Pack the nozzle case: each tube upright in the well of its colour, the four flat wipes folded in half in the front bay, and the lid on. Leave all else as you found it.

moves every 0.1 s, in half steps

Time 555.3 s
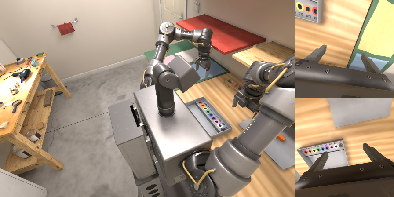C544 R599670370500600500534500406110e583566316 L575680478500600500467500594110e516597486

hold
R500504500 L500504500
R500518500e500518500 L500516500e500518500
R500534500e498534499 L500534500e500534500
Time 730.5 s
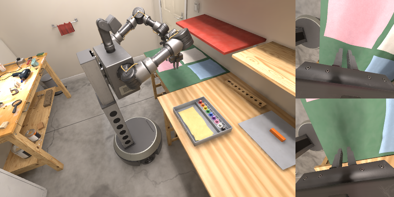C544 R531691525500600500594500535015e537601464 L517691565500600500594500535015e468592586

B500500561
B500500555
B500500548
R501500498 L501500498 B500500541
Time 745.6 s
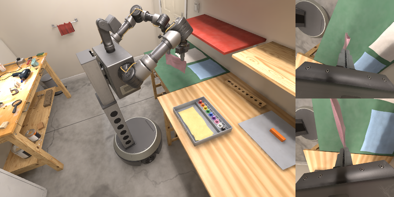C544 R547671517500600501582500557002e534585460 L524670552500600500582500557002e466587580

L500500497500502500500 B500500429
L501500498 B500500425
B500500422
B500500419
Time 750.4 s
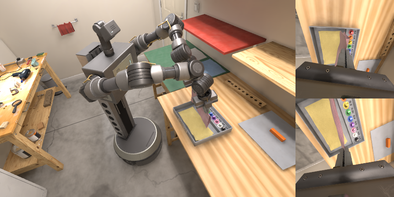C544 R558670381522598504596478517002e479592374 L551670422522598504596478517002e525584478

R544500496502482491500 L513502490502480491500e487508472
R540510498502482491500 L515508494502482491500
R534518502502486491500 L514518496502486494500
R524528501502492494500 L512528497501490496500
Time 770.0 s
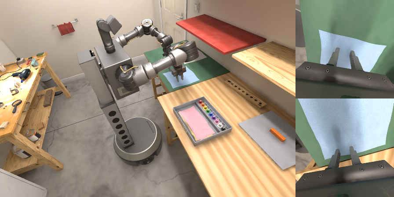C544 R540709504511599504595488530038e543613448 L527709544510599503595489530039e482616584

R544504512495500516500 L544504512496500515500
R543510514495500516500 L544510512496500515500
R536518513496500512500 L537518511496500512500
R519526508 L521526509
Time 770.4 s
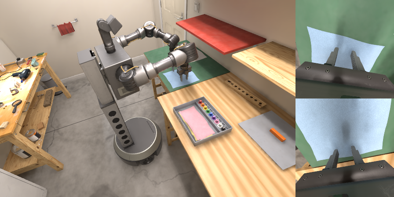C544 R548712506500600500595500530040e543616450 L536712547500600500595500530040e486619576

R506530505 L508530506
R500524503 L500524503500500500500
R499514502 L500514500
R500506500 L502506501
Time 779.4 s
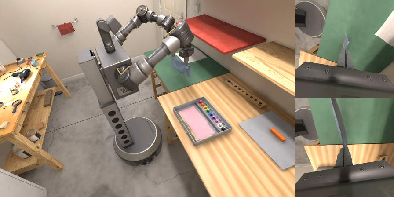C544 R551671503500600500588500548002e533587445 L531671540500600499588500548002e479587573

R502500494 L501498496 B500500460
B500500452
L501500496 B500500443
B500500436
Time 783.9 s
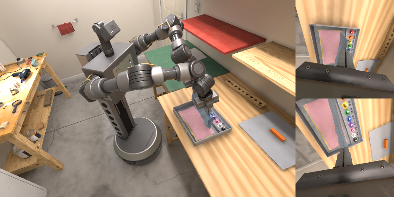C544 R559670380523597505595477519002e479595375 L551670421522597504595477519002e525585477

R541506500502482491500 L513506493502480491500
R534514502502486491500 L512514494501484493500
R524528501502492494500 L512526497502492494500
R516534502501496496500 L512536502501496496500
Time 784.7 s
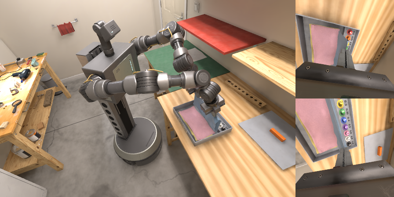C544 R569679380528596510591471530002e484605378 L556679421527596508591471530002e525592471

hold
L500500500501500498500
hold
hold
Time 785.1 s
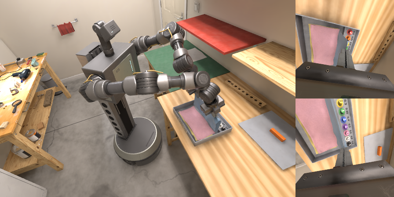C544 R569680380529595510591470530002e484605377 L556680421528596509591471530002e525593471

hold
hold
hold
hold
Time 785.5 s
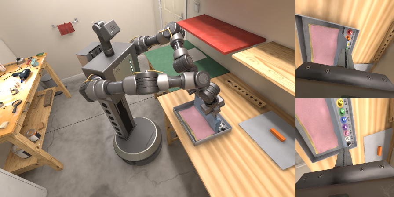C544 R569680380529595510591470530002e484605377 L556680421528596509591471530002e525593471

hold
hold
hold
hold
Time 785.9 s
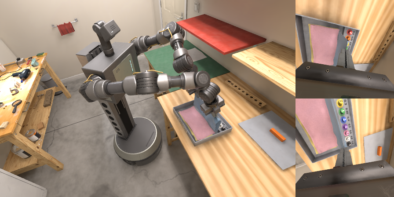C544 R569680380529595510591470530002e484605377 L556680421528596509591471530002e525592471

hold
hold
R499504502 L499504502
R499508502 L499508502
R497516500 L497516500
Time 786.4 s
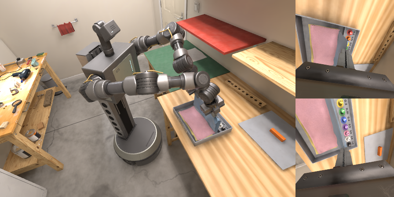C544 R569681380529595510591470530002e484606377 L556681421528596509591471530002e526593471

R496522502 L494522501
R490526500 L488528498499500502500
R485526496500500503500 L485526496
R478524493 L479524494500500503500
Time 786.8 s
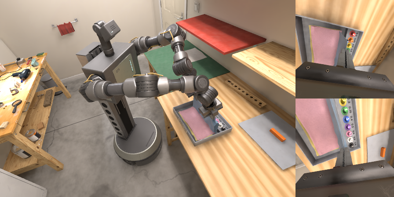C544 R567685380528595509591470530002e483607374 L554685421527596508591471530002e527596471

R475524493499500504500 L475524493499500504500e497508490
R473524492499500504500 L473524492499500504500
R475524490498500506500 L473524492498500506500
R473524492498500506500 L473524492498500506500
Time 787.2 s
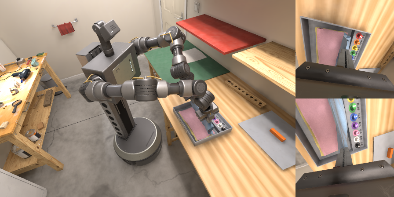C544 R561691378525596509592474530002e482608370 L548691419524597508592475530002e527599469

R473524492498500506500 L475524493498500506500
R475526490498500506500 L475524490498500506500
R475524490498500506500 L475524490498500506500
R476524491498500506500 L476526491
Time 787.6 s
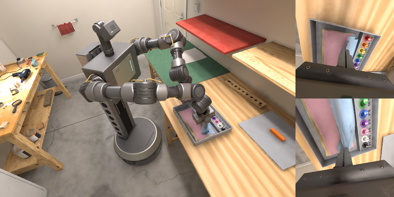C544 R556697376521598507593478530002e481609366 L543697417520598506593479531002e527602468

R475524493 L475526493499500504500
R475526493498500506500 L475524493498500506500
R473526492498498506500 L473524492497500508500
R476526491498498506500 L476526491498500506500
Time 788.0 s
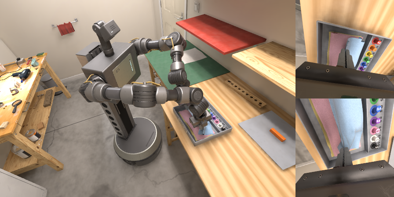C544 R551702375517598506593482531002e480611364 L538702415516599505594483531002e528606466

R476526491498500506500 L476526491498500506500
R476524491498500506500 L475526493498500506500
R473524492498500506500 L475524493498500506500
R477522494498500506500 L478522493498500506500
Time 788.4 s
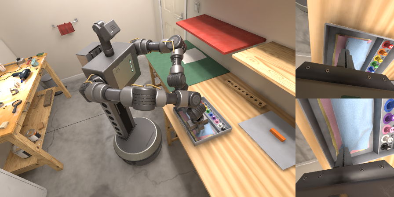C544 R545708373513599505594486531002e479613362 L533708413512599504594487531002e528611465

R481520495498500506500e497518490 L481520492498500506500
R487514494e499520492 L485514496
R491508495e499512494 L491508498
Re500506497
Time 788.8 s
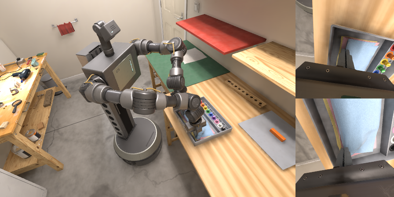C544 R543711372510599504594489531002e479616360 L530711412509600503595490531002e528613465

hold
hold
hold
R500500500500500500513 L500500500500500500513
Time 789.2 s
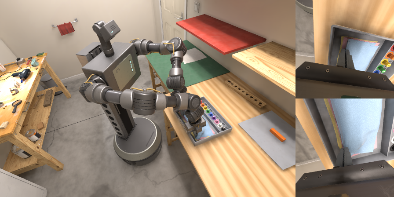C544 R542711372510599504594489531002e478617360 L530711412509600503595490531002e528613465

hold
R499500502
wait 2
R500500500
R500496500 L500498500
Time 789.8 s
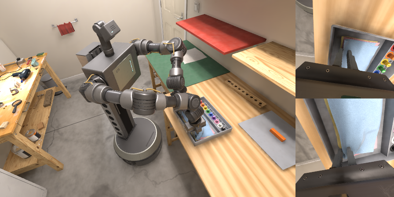C544 R542711372510599504594489531015e478617360 L529711412509600503595490531015e528613464

R500492500 L500492500
R500480500499500502500 L499480502499500502500
R497468500 L497466500e498472506
R496456502500502503500 L500456503500502503500e497464508
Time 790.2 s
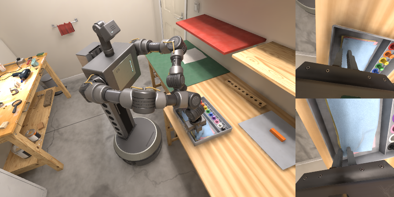C544 R542708372509600503594490531015e478614360 L529708412509600502595491531015e528610466

R495450503499506504500 L502450507499506504500e502462517
R490454510499514504500 L509456515499512504500
R488464518499522504500 L519466525499522504500
R483476522499528504500 L524476531499528504500
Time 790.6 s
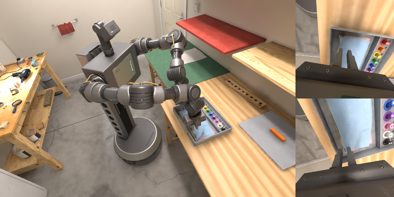C544 R540699373507600502597493524015e477608361 L531699414506600501597493525015e530603471

R480484525499530504500 L522482533499530504500
R478488528500530503500 L521486532499530502500
R476490530500530500500 L521490532500530500500
R474492533500530497500 L519492533501530498500
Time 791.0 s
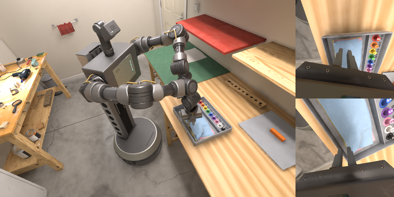C544 R536695380506600500600494500015e476606360 L536695422504600499600496500015e534599479

R474492533500530497500 L519492531500530497500
R474492536501530498500 L519492528500530497500
R476492537501530498500 L519494528500530497500
R476494537498530499500e499488504 L519492528500530497500e504480527
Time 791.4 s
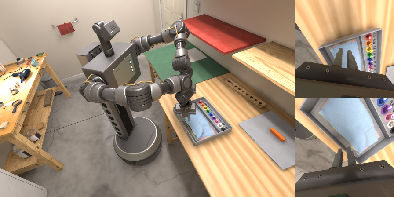C544 R531693386507600499598493480015e475606358 L540693428506600498598494480015e536597485

R475492538498530499500e500478513 L519492525500530497500
R475492541500530497500e502478514 L519492525500530497500
R475492541500530497500 L517492524500530497500
R479494537498528499500 L517492521500526497500
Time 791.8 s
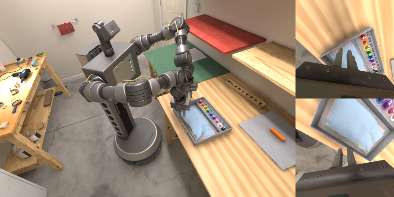C544 R525692396509600496589490456015e475602360 L544691434507600496590492456015e537593491

R484494530500524500500e505482522 L512496517498522499500
R489496524500516500500e501476518 L507496511498518499500
R492496517500510500500e502484514 L505496507498510499500
R495498509500506500500 L503498502500504500500
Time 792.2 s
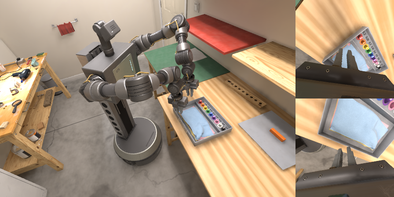C544 R522691401509599495583490445015e476599364 L546691436508600494583490445015e537592495

L502500501500502500500
hold
hold
hold
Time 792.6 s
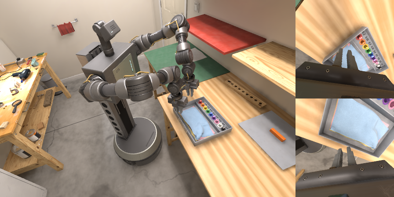C544 R522691401509599495582490444015e476599365 L546691436508600494583490444015e538592495

B500500502
B500500508
B500500517
R499500502 B500500527
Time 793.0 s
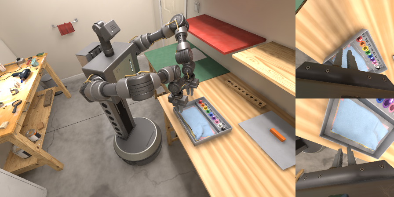C544 R523691403509599495583490445015e479599366 L547691438508600494583490446015e537592498

R500500503 B500500536
L500500503 B500500544
R500500503 L500500503 B500500551
R500500503 B500500558
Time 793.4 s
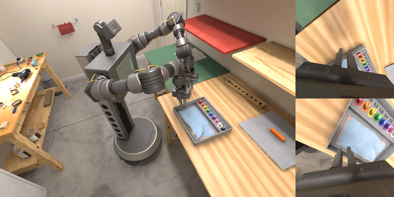C544 R531691419509599496590490457015e492599376 L550691457508600495590490457015e533592514

B500500565
B500500570
L499498502 B500500575
R499498502 L498498503 B500500577
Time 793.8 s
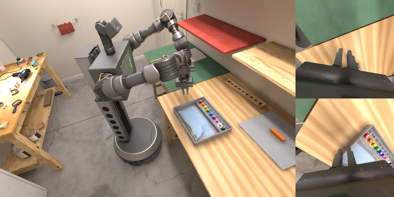C544 R540691445510599498597490476015e510599395 L550691486509600497597490477015e522592538

L499498502 B500500581
B500500583
R499500502 B500500582
B500500582
